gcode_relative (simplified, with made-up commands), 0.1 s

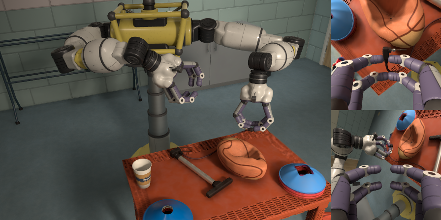R 678 259 1064, -27 71 -65, 63 -38 -68, 26, tips 29 -26 211, 29 26 211, -29 26 211, -29 -26 211. L 648 545 830, 22 -4 -97, -34 -94 -4, 10, tips 30 18 211, 29 -17 211, -29 -1 207, -29 17 208. Camera 1855 216 1639, -86 -7 -50, -6 100 -4

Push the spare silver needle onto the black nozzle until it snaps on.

T1 G91 G1 X0.0 Y-0.1 Z0.0 A0.0 B0.0 C0.0 S26.0
T2 G91 G1 X-1.7 Y5.3 Z-9.8 A0.0 B3.0 C2.9 S0.0
